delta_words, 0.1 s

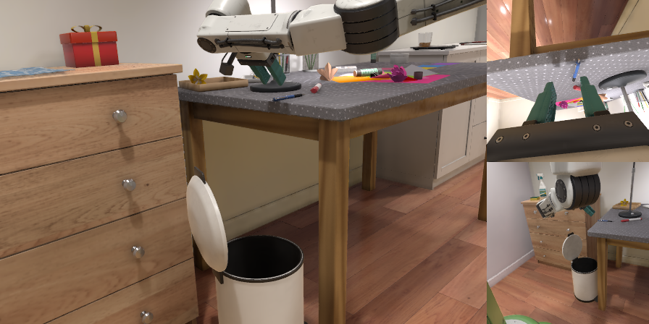R 71 102 1091, 45 72 53, -74 -3 67, 40. Camera 919, -1 28 96, 100 5 0

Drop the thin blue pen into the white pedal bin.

R right 7 up 1 away 30 tipnear 1 cw 5 tipleft 1
